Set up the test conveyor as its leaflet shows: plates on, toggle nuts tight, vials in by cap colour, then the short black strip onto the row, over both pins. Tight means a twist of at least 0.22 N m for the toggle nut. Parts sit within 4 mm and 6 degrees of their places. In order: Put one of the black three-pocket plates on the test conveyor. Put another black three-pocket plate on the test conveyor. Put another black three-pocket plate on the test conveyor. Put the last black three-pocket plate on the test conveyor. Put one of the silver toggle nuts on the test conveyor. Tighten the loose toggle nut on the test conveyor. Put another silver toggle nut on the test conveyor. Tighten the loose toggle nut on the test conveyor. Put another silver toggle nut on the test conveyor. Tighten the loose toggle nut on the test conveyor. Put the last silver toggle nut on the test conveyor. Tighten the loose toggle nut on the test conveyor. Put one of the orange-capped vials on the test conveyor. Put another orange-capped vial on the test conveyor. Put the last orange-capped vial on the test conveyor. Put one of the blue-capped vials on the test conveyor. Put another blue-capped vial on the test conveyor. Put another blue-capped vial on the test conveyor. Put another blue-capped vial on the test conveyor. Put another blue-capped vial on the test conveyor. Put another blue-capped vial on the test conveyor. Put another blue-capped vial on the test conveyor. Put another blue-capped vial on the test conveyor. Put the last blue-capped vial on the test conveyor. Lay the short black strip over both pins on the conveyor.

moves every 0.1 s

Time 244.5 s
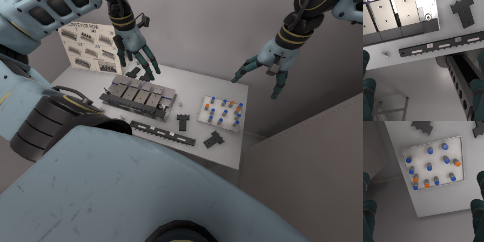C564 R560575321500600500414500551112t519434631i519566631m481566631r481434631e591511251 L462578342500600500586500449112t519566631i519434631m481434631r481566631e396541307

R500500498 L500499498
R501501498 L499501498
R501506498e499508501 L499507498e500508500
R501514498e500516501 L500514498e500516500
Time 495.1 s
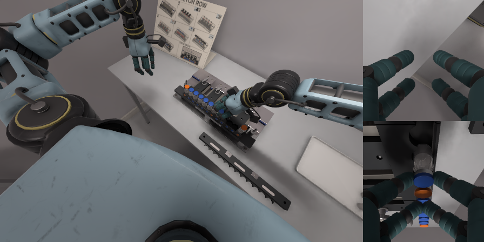C564 R538605316465589531432499427016t518484631i519516631m481505628r481492628e607532246 L464588352501600500494500400020t519518631i519482631m481482631r481518631e400547312

Rt500498500i500502500m500502500r500498500
Rt500496500i500504500m500504500r500496500
Rt500492500i500507500m500512501r500491501
Rt500494500i500506500m500513502r500489502
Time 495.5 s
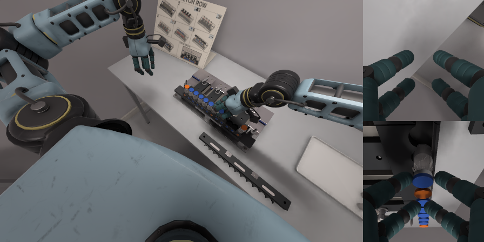C564 R538605316465589531432499427025t518479631i519521631m481510628r481488628e607532246 L464588352501600500494500400020t519518631i519482631m481482631r481518631e400547312

Rt500497500i500503500m500512502r500490502
Rm500508502r500493502
R502492498t500501500i500499500
R504479496501500500500
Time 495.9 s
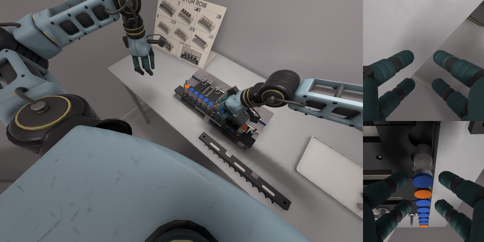C564 R538605315465589531432499427031t519476631i519524631m481522630r481478631e608532245 L464588352501600500494500400020t519518631i519482631m481482631r481518631e400547312

R516473487501501500500
R536479473501502500500
R554489461500503500500
R563496454500503500500e528508428
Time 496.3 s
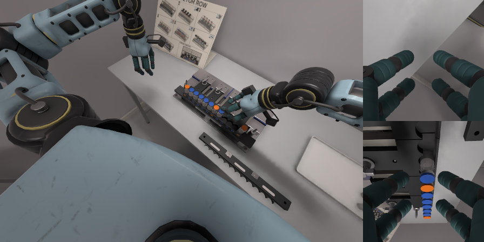C564 R549597308466588533430500428030t519477631i519523631m481523631r481478631e615530232 L464589352501600500494500400020t519518631i519482631m481482631r481518631e400547312

R566500451500504500500e522514422
R565501452500504500500e514517421
R565503452499504499500
R565506452499503499500
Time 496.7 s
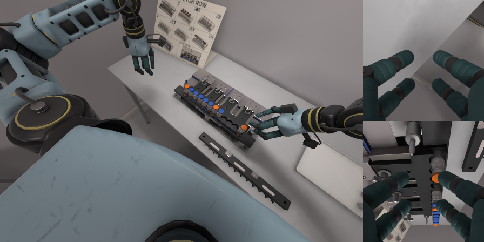C564 R571597293468588535427501432030t519477631i519523631m481523631r481477631e620536205 L464588352501600500494500400020t519518631i519482631m481482631r481518631e399547312

R566509451499503499500
R566511451498503500500
R565511451498504500500
R565512452499504500500
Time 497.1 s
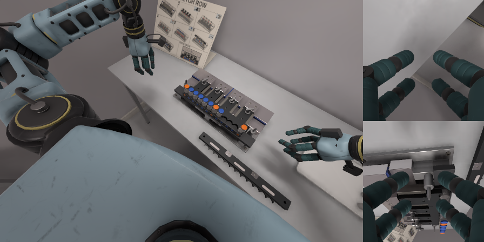C564 R594600277469588536424500435030t519477631i519523631m481523631r481477631e616546181 L464588352501600500494500400020t519518631i519482631m481482631r481518631e399547313

R565512452499504499500
R566512452499504499500e479519468
R566512452499504499500
R565512452499504499500
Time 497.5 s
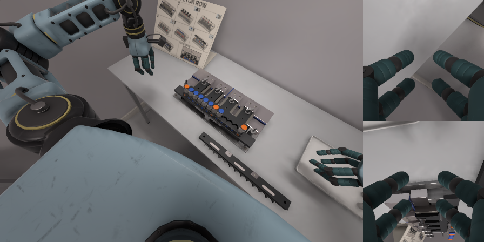C564 R617604261471588538421500439030t519477631i519523631m481523631r481477631e609553168 L464588352501600500494500400020t519518631i519482631m481482631r481518631e400547313

R565512452499504499500
R565512451499504499500e496503495
R566512452499504499500e500501500
R565512452499504499500e505499506
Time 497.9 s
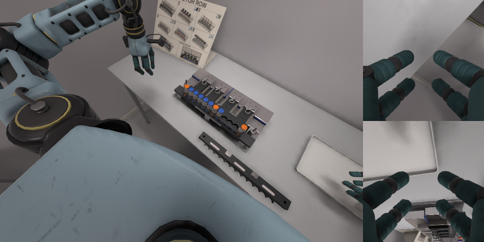C564 R640608245472588539418500442030t519477631i519523631m481523631r481477631e606555165 L464588353501600500494500400020t519518631i519482631m481482631r481518631e400547313

R565511452499504499500e510494512
R563510453499504499500e514491518
R555510459
R542510469499503499500
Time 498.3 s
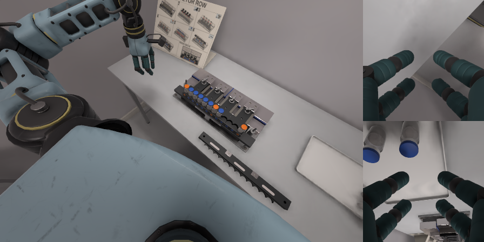C564 R661612230473588540416499446030t519477631i519523631m481523631r481477631e610552170 L464588353500600500494500400020t519518631i519482631m481482631r481518631e399547313

R527508480
R514505489
hold
hold
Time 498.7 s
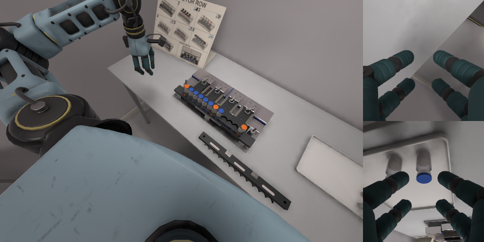C564 R669614225474588540415499447030t519477631i519523631m481523631r481477631e613550175 L464588352500600500494500400020t519518631i519482631m481482631r481518631e399547313

hold
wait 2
R499499500
R498499500
R497499500
